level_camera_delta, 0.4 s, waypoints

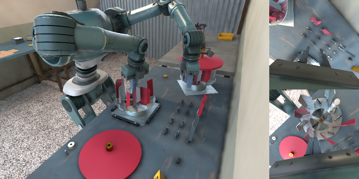R -26 373 628, -13 98 15, 83 2 56, 0. L 229 379 657, 3 100 8, -4 8 -100, 31. Base. Camera 561, -3 52 85, 100 6 0

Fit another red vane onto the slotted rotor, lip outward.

R500500500500500500501 L541515476503413484500 B500500500
